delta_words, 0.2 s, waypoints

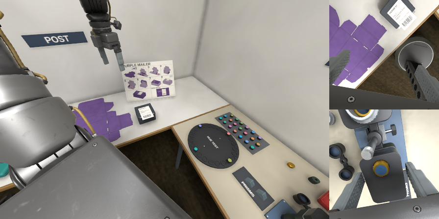R 473 468 -9, -1 100 0, -91 -1 -41, 70. L -228 195 493, 0 100 0, 80 0 -60, 110. Base. Head 37 44. Camera 1464, 0 69 72, 100 0 0

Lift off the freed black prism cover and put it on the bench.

R left 1 up 1 close 40 L right 0
